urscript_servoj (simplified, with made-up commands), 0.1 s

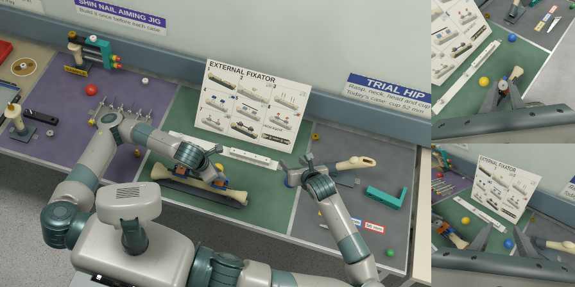R joints 36 75 -21 129 -105 62 19, 585 -352 230, 67 37 -64, 48 -88 -1, 58. L joints 75 9 -72 124 -122 97 59, 494 -120 153, 35 -35 -87, -71 -70 0, 26. Torso joints 648. Base. Camera -350 -272 1635, 54 12 -83, 29 -95 6
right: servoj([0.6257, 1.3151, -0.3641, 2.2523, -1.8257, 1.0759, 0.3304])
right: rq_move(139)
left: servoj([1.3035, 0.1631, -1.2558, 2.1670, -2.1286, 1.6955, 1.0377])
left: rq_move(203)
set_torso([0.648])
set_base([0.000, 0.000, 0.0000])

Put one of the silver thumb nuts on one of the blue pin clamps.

left: servoj([1.2943, 0.1646, -1.2649, 2.1660, -2.1417, 1.6893, 1.0357])
left: rq_move(222)
set_base([0.000, 0.000, -0.0003])
